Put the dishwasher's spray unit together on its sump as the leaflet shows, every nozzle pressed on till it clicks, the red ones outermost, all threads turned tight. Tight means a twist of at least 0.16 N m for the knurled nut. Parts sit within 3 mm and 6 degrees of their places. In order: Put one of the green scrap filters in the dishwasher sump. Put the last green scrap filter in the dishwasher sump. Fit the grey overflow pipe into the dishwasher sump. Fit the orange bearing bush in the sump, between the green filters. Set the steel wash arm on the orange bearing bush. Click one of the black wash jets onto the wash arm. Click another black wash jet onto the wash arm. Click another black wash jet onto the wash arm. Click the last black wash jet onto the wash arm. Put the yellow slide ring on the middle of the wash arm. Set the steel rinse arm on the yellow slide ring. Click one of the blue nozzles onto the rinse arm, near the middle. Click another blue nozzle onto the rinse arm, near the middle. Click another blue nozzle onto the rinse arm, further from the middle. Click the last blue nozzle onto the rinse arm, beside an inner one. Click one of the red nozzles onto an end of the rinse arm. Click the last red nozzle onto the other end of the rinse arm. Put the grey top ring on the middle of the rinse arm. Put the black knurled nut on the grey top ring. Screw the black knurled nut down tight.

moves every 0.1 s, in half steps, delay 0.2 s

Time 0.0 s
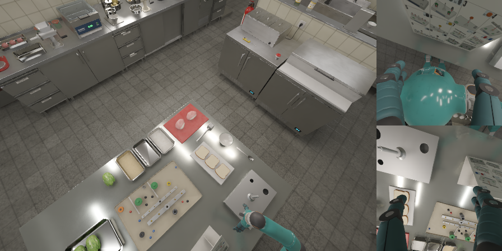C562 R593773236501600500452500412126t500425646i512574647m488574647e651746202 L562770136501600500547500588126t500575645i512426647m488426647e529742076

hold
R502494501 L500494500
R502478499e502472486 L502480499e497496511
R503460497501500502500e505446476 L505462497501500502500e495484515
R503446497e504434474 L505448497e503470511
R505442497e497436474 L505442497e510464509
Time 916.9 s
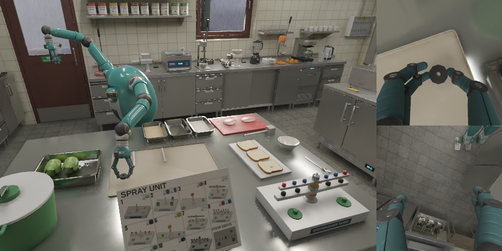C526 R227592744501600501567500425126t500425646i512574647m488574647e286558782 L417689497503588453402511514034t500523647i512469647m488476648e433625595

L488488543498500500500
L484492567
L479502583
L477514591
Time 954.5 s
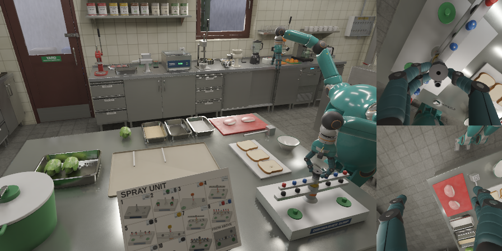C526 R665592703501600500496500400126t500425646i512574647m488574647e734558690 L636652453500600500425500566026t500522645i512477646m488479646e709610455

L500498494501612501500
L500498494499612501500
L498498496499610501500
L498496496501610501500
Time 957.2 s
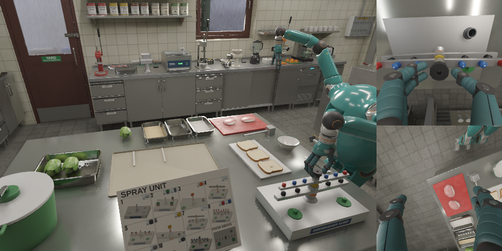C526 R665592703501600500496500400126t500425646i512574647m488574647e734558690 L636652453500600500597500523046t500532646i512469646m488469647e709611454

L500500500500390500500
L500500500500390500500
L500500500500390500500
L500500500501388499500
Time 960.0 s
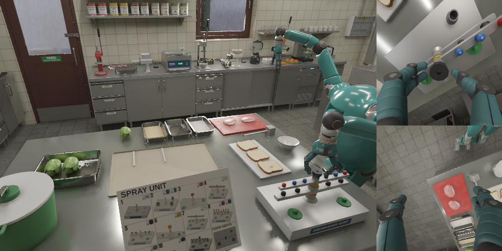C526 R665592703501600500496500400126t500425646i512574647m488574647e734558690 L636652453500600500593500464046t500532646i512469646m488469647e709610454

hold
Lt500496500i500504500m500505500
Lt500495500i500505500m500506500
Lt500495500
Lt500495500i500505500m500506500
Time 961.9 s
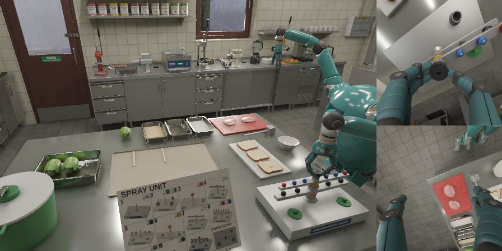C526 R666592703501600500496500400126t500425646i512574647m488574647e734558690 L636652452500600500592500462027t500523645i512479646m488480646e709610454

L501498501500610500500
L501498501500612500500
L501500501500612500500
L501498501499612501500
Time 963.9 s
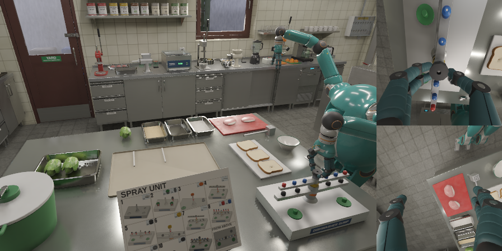C526 R666592703501600500496500400126t500425646i512574647m488574647e734558690 L637652453501600501477499597026t500523645i512479646m488480646e709610454

L497498497500610503500
L497498497501612501500
L497498497500612500500
L499498499500610500500
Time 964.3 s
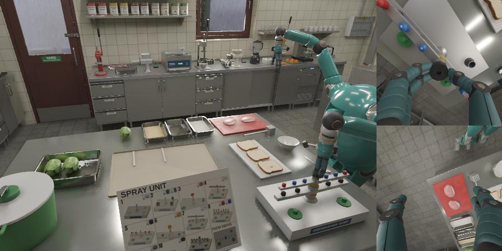C526 R666592703501600500496500400126t500425646i512574647m488574647e734558690 L637652453500600500556500583026t500523645i512479646m488481646e709610454

L499498499501602501500
L497498500501566501500
hold
L499498501500504500500
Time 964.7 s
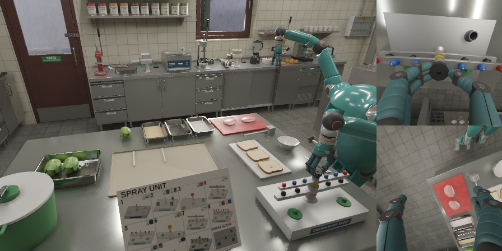C526 R665592703501600500496500400126t500425646i512574647m488574647e734558690 L637652453501600501598499521026t500523645i512479646m488481646e709611454

hold
Lt500477491i500518494m500517494
Lt500492497i500506498m500506498
Lt500501500i500499500m500499500
Lt500502500i500498500m500498500
L500498500t500502500i500497500m500497500
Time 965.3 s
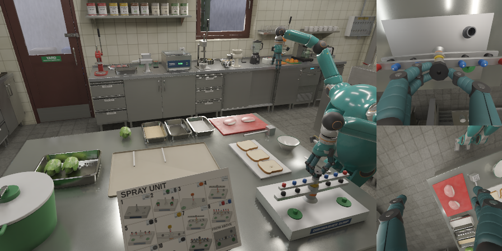C526 R666592703501600500496500400126t500425646i512574647m488574647e734558690 L637652453500600501599499516028t500524645i512478646m488480646e709611454

L500498500t500503500i500496500m500496500
Lt500507500i500493500m500490500
Lm500492500
Lt500503500
Li500498500
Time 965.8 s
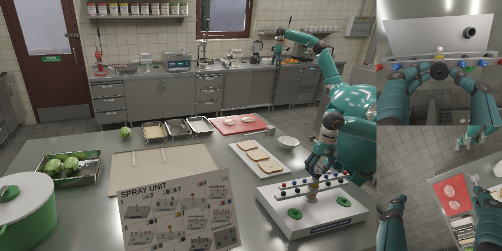C526 R666592703501600500496500400126t500425646i512574647m488574647e734558690 L636652453500600501599499516038t500529645i512474646m488475647e709611455

hold
Li500499500
L500500500500492500500
L500500500500454500500
L500500500500414500500
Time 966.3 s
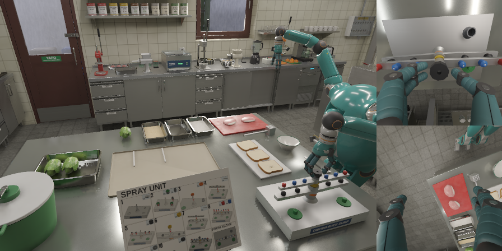C526 R666592703501600500496500400126t500425646i512574647m488574647e734558690 L636652453500600501599499516046t500532645i512470646m488469647e709611455

L500500500500394500500
L500500500500390500500
L500500500499388499500
L500500500500388500500
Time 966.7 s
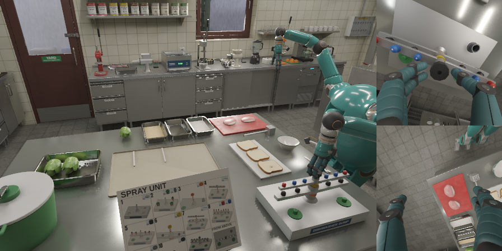C526 R666592703501600500496500400126t500425646i512574647m488574647e734558690 L636652453500600501577500564046t500532645i512469646m488469647e709611454

L500500500500388500500
L500500500501388499500
L500500500501390499500
L500500500500390500500
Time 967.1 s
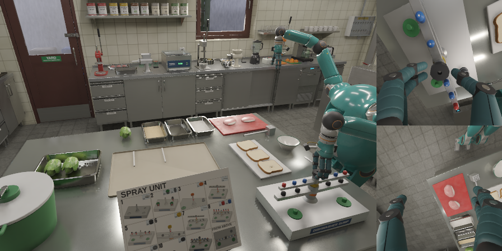C526 R665592703501600500496500400126t500425646i512574647m488574647e734558690 L636652453500600500515500599046t500532645i512469646m488469647e709610454

L500500500500388500500
L500500500500388500500
L500500500501390499500
L500500500501390499500
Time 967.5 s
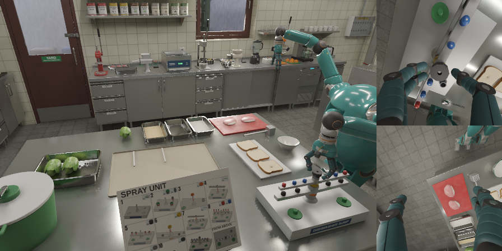C526 R665592703501600500496500400126t500425646i512574647m488574647e734558690 L636652453500600500429500571046t500532645i512469646m488469647e709611454

L500500500499388499500
L500500500499388499500
L500500500500388500500e500492500
L500500500500388500500
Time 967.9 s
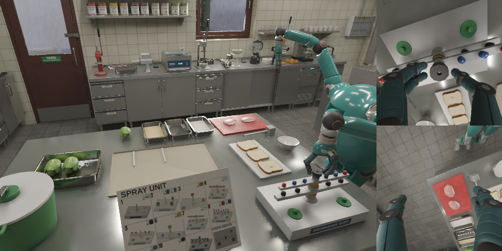C526 R665592703501600500496500400126t500425646i512574647m488574647e734558690 L636652453500600500400500496046t500532645i512469646m488469647e709611454

L500498500500390500500
L500500500501390499500
L500500500501388499500
L500500500500388500500
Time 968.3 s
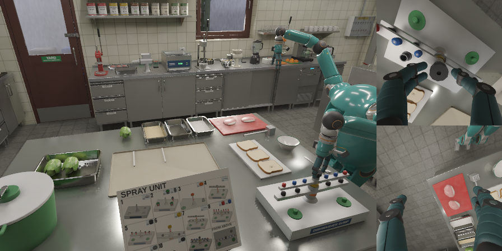C526 R666592703501600500496500400126t500425646i512574647m488574647e734558690 L637652453500600500436500423046t500532645i512469646m488469647e709610454

L500500500500388500500
L500500500500390500500
L500500500500390500500
L500500500501388499500
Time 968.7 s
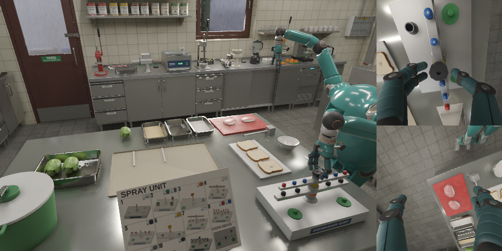C526 R666592703501600500496500400126t500425646i512574647m488574647e734558690 L637652453500600500513500401046t500532645i512469646m488469647e709609454

L500500500501388499500
L500500500500398500500
L500500500500434500500
hold
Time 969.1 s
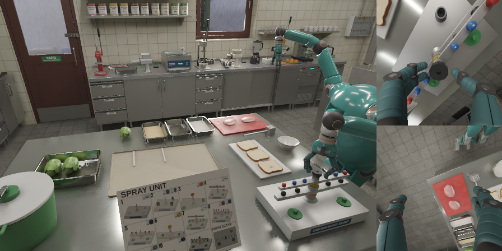C526 R666592703501600500496500400126t500425646i512574647m488574647e734558690 L636652453500600501582500443046t500532645i512469646m488469647e709610454

hold
hold
L500502500t500495500i500505500m500505500
L499504499
Lt500495500m500505500
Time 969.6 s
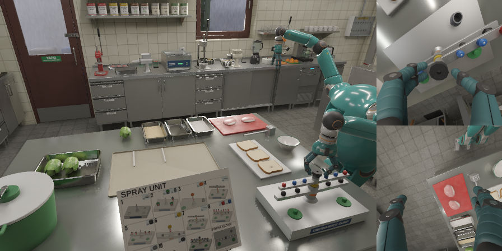C526 R665592703501600500496500400126t500425646i512574647m488574647e734558690 L636652453500600501595500469046t500532645i512469646m488469647e709609454

L500502500t500495500i500505500m500505500
Lt500495500i500504500m500505500
L500500500500508500500t500495500i500504500m500505500
L500500500500546500500t500501500i500504500m500505500
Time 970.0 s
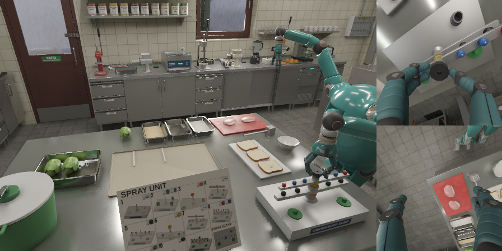C526 R665592703501600500496500400126t500425646i512574647m488574647e734558690 L636652453500600501595500468035t500527645i512474646m488474647e709610454

L500500500500586500500t500494498i500504499m500504499
L500500500500606500500t500482494i500512497m500512496
L500500500499610501500t500471487i500519493m500520492
L500500500499612501500t500469485i500522491m500523490
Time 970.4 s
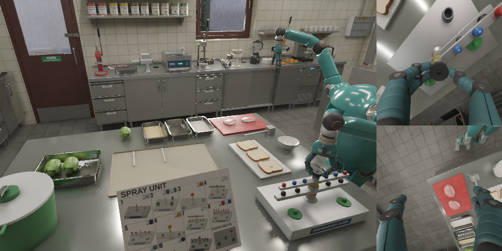C526 R666592703501600500496500400126t500425646i512574647m488574647e734558690 L636652453500600501579500439031t500526646i512477647m488478647e709610454

L500498500500612500500t500469485i500523491m500524490
L499498501500612500500t500470486
L500498500499612501500
L501498501499610501500
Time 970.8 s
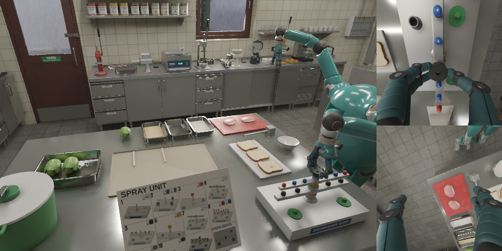C526 R666592703501600500496500400126t500425646i512574647m488574647e734558690 L636653452500600500509500400027t500523645i512478646m488478646e709610454

L501498501500610500500
L501498501500612500500
L503498500500612500500
L501498499499612501500
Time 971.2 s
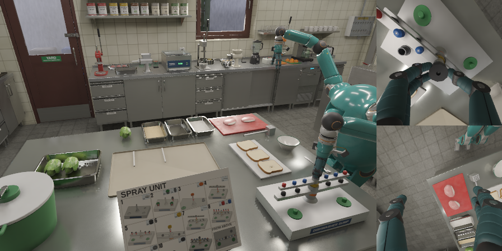C526 R665592703501600500496500400126t500425646i512574647m488574647e734558690 L636653453500600500433501426027t500523645i512479646m488478646e709610454

L501498499499610501500
L503498497499610501500
L503498497500612500500
L503498497500612500500
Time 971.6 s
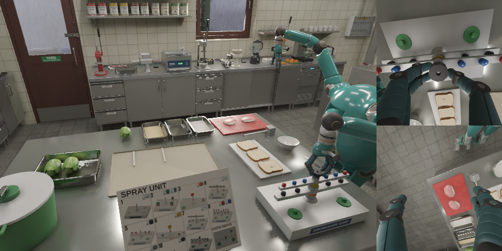C526 R665592703501600500496500400126t500425646i512574647m488574647e734558690 L636653453500600500400500499027t500523645i512479646m488478646e709611455

L503498497501612501500
L501498496500610503500
L501498496499610501500
L501498496499610501500
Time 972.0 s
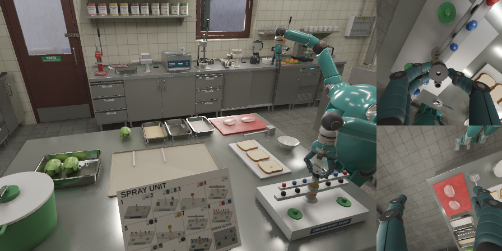C526 R665592703501600500496500400126t500425646i512574647m488574647e734558690 L636653453501600501432500573027t500523645i512479646m488479646e709611455

L500498494500612500500
L500496494500610500500
L500496494501610501500
L498498496501612501500
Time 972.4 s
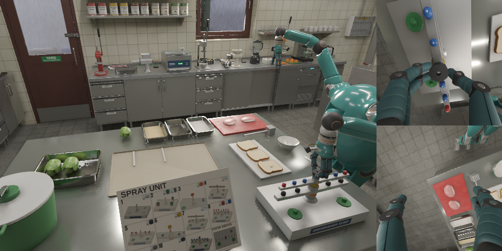C526 R666592703501600500496500400126t500425646i512574647m488574647e734558690 L636653453500600500498500600027t500523645i512479646m488479646e709611454

L498498496500612503500
L498496496499610501500
L498496496499602501500
L497496497500564500500
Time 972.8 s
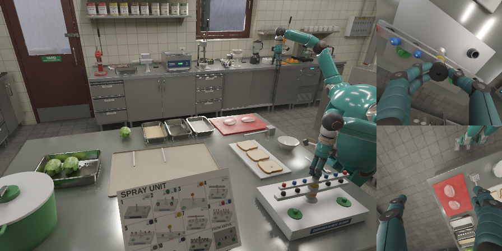C526 R666592703501600500496500400126t500425646i512574647m488574647e734558690 L637653453501600501572499569027t500523645i512479646m488479646e709611454

L497496497500524500500
hold
hold
Lt500477490i500516494m500518493
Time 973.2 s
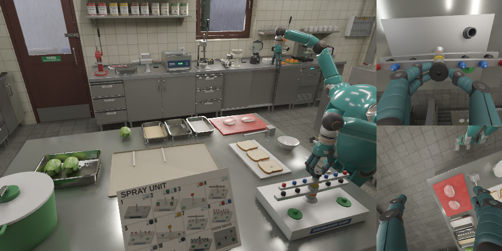C526 R666592703501600500496500400126t500425646i512574647m488574647e734558690 L637653453501600500599499517027t500523645i512479646m488479646e709611454

Lt500492497i500506498m500506498
Lt500501500i500499500m500499500
Lt500502500i500498500m500498500
Lt500502500i500496500m500496500
Lt500502500i500496500m500495500
Lt500506500i500493500m500492500
Lt500506500i500494500
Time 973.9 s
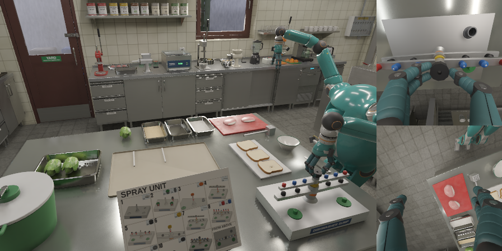C526 R666592703501600500496500400126t500425646i512574647m488574647e734558690 L636652453500600500599500516033t500527646i512477646m488477646e709611454

Lt500504500i500495500
Lt500501500
Lt500499500
hold
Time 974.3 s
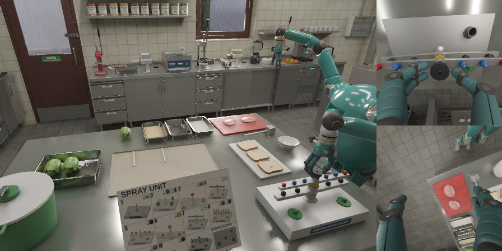C526 R665592703501600500496500400126t500425646i512574647m488574647e734558690 L636652453500600500599500517046t500533645i512470646m488470646e709611455

L500500500500494500500
L500500500500458500500
L500500500500418500500
L500500500500400500500
L500500500500398500500
